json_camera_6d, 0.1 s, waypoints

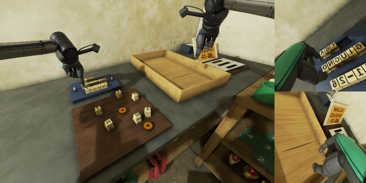R 289 -176 513, 4 81 58, 44 -53 72, 20, tips 16 22 124, 15 71 126, 7 43 74, -10 41 66, -22 39 60. L -279 -52 539, 0 80 60, 52 51 -68, 19, tips 15 -23 124, 15 -71 126, 6 -43 74, -10 -40 65, -21 -39 59. Base. Head 3 14. Camera 327, -2 -81 -59
{"right": {"position": [0.289, -0.176, 0.513], "rotation": [-0.896, -0.230, 0.379, 0.442, -0.532, 0.722], "gripper": 0.020, "thumb": [0.016, 0.022, 0.124], "index": [0.015, 0.071, 0.126], "middle": [0.007, 0.043, 0.074], "ring": [-0.010, 0.041, 0.066], "little": [-0.022, 0.039, 0.060]}, "left": {"position": [-0.279, -0.052, 0.539], "rotation": [0.853, -0.310, 0.420, 0.522, 0.512, -0.682], "gripper": 0.019, "thumb": [0.015, -0.023, 0.124], "index": [0.015, -0.071, 0.126], "middle": [0.006, -0.043, 0.074], "ring": [-0.010, -0.040, 0.065], "little": [-0.021, -0.039, 0.059]}, "base": [0.000, 0.000, 0.000], "head": [0.050, 0.248]}

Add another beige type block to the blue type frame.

{"right": {"position": [0.289, -0.176, 0.513], "rotation": [-0.896, -0.230, 0.379, 0.442, -0.531, 0.723], "gripper": 0.020, "thumb": [0.016, 0.022, 0.124], "index": [0.015, 0.071, 0.126], "middle": [0.007, 0.043, 0.074], "ring": [-0.010, 0.041, 0.066], "little": [-0.021, 0.039, 0.060]}, "left": {"position": [-0.260, -0.059, 0.520], "rotation": [0.853, -0.309, 0.421, 0.522, 0.511, -0.683], "gripper": 0.020, "thumb": [0.015, -0.023, 0.124], "index": [0.015, -0.071, 0.126], "middle": [0.006, -0.043, 0.074], "ring": [-0.010, -0.040, 0.065], "little": [-0.021, -0.039, 0.059]}, "base": [0.000, 0.000, 0.001], "head": [0.038, 0.248]}
